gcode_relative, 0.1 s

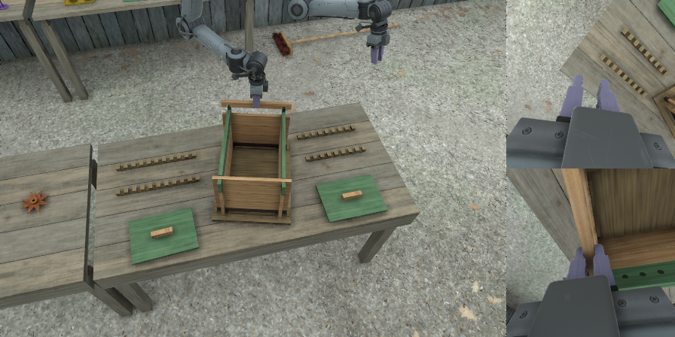R 263 -193 314, 0 0 -100, 70 -71 0, 13. L 476 328 391, 26 0 -97, 0 -100 0, 24. Base. Camera 1053 -941 1390, -42 39 -82, 68 74 0

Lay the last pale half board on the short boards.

T1 G91 G1 X0.3 Y-0.1 Z-3.1 A0.0 B0.0 C0.0 S0.3
